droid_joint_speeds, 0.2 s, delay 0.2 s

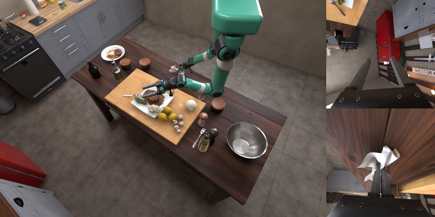R joints 13 -9 62 -25 -19 34, 286 -297 919, 55 -26 -79, 43 90 0, 2. L joints 10 -8 128 0 -50 0, 433 276 1284, 93 16 -34, -17 98 0, 58. Torso joints 587. Base. Camera 159 923 2119, 14 -54 -83, -99 -16 -6

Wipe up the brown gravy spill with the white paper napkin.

[0.36, 0.02, -0.03, 0.73, 0.06, -0.97, 1.00, 0.00, 0.00, 0.00, 0.00, 0.00, 0.00, 0.27, 0.000, 0.000, 0.000, 0.00]
